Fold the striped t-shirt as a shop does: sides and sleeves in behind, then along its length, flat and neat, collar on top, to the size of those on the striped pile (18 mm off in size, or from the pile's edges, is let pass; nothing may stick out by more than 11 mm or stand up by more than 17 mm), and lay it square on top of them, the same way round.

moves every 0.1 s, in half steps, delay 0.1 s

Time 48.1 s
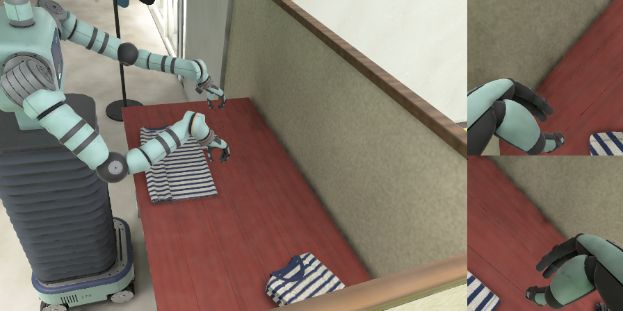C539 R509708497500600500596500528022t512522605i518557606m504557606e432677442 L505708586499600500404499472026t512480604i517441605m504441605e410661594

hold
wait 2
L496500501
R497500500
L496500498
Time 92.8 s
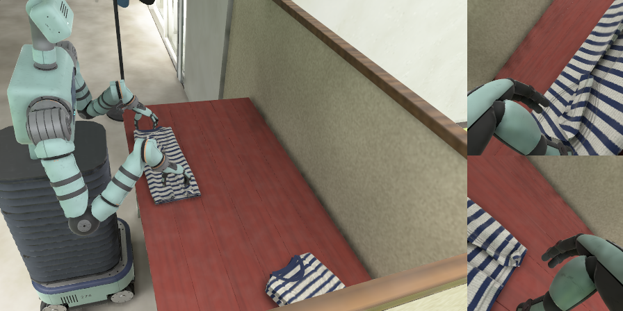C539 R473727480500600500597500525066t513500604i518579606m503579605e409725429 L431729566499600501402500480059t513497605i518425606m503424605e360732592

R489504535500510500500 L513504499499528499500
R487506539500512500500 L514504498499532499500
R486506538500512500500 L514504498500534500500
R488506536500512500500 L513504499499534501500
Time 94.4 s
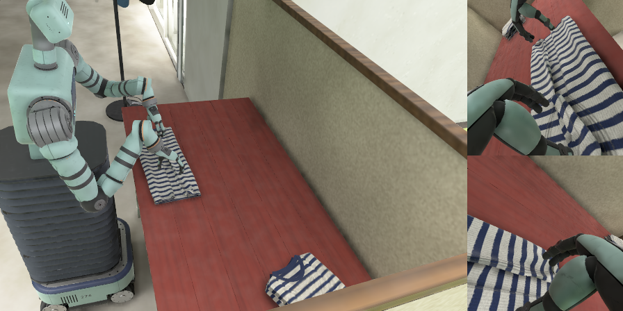C539 R465734507500600500599500488070t513498604i518581605m503581605e407732458 L441734564500600501433499574060t513497605i518425606m503424605e370718618

R494516508501512499500 L503512500500536500500
R497516506501512499500 L501512499500534500500
R497516503500510500500 L500512497500528500500
R499518501500508500500 L499514499500522500500
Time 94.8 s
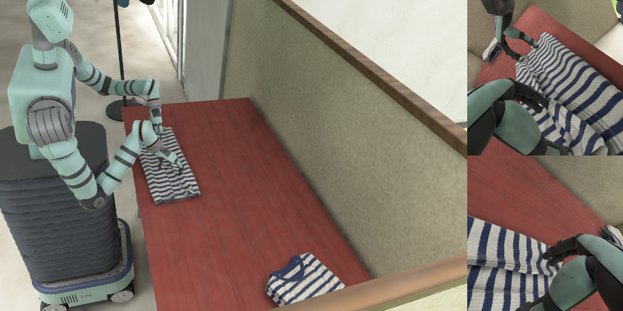C539 R465738509500600500598500479070t513498604i518581605m503581605e405733461 L442737564500600500455500589060t513497605i518425606m503424605e374716620

R497520500 L499516499500512500500
R499522499 L499520499
R499524499 L497524500
R499526499 L497526500
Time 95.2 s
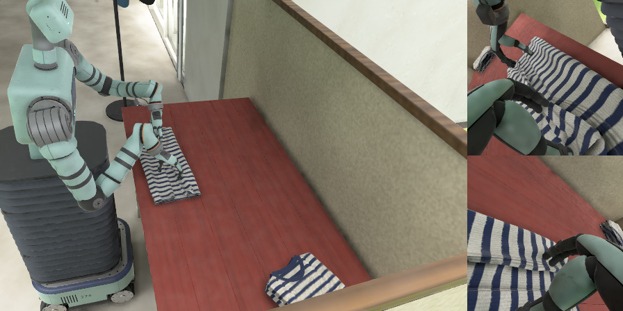C539 R465742509500600500597500476070t513498604i518581605m503581605e404733460 L442740564500600500462500592060t513497605i518425606m503424605e374716619

R499524499 L499524499e489514485
R499520499 L499522499
R497516500 L499518499
R497514500e506498489 L497514500
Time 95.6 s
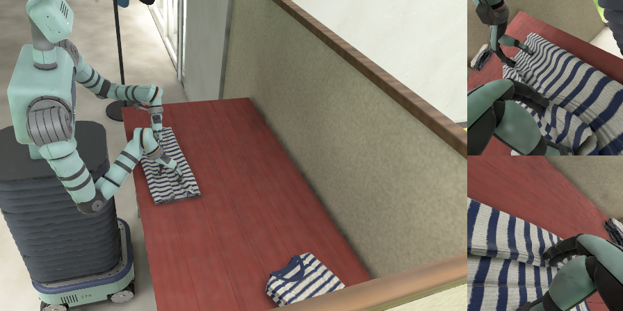C539 R465747509500600500597500477070t513498604i518581605m503581605e404733457 L442745564500600500462500592060t513497605i518425606m503424605e372718617

R499510499 L497510500
R499506499 L500506500
hold
L499502499
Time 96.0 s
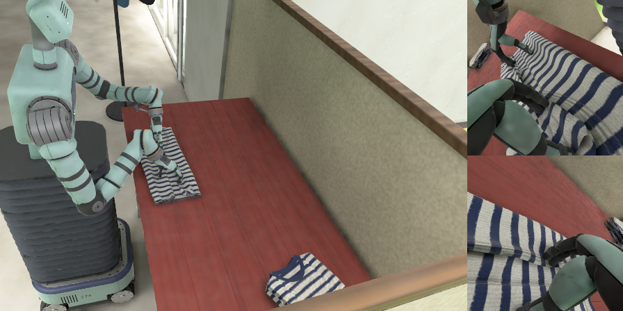C539 R464748509500600500597500477071t513498604i518581605m503581605e405732455 L442747564500600500462500592060t513497605i518425606m503424605e372719616

R500502500
Lm501501500
Ri499500500
Rm501500500 Li500499499
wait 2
R501504499 L499502499500498500500
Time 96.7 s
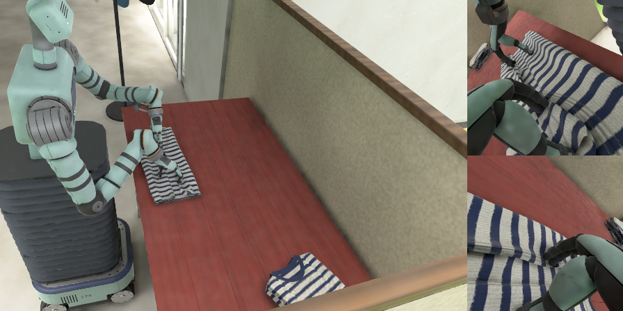C539 R465748509500600500597500477071t513498604i517581605m504581605e405732455 L442747564500600500462500592060t513497605i518425605m504425605e372719616

R506504500500496500500 L499504499500496500500
R511504503499492501500 L497504497500492500500i500500501m499500500
R517504506500490500500m500501500 L496502498500490500500
R522504509501486501500i501500500 L496502498500486500500
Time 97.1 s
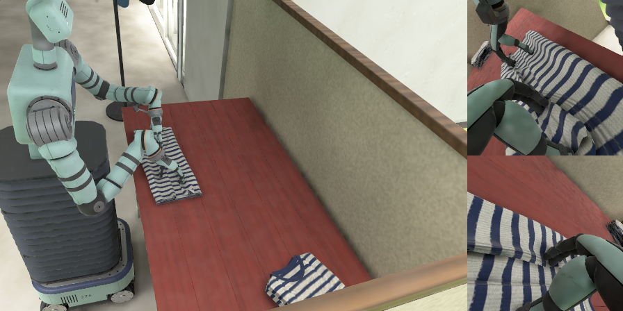C539 R466749509500600499598500480070t513497604i517581605m504580605e407732454 L442747564500600500459500591060t513497605i518424605m504425605e371720616

R525504512501484501500 L496502496501484499500i500501500
R526504514500484500500 L496502496501484499500
R526504514500482500500 L495502494500484500500
R525504512500482500500e539482483 L495502494500482500500
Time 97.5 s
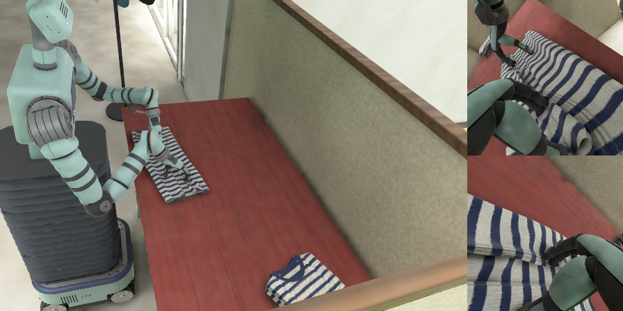C539 R472749512500600500600500491071t513497604i518581605m504581605e414730453 L441747563500600500448500586060t513497605i518425606m503424605e368721615

R524504513501482501500t500501501e537480484 L496502496500482500500t500499500
R525504515503482500500e533482488 L496502496500484500500
R524504516501484499500m499501501e531482493 L496502493500484500500
R521504516500484500500t500502500 L496502490500484500500m501500501
